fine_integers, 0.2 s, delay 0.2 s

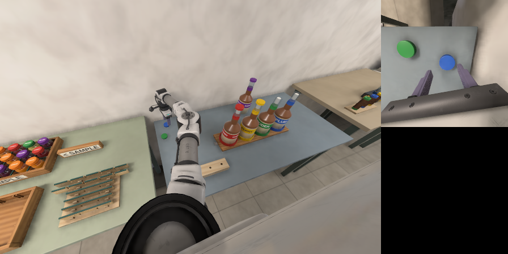R 919 -90 791, 0 1 -100, 98 20 0, 60. Base. Head -20 48. Camera 245 -27 1452, 63 -23 -74, -34 -94 0
91900,-8969,79053,-19787,-24320,-23,5985,0,0,0,-3497,8368

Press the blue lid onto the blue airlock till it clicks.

92468,-8394,78445,-19814,-24364,-76,5985,-7,-26,0,-3479,8368
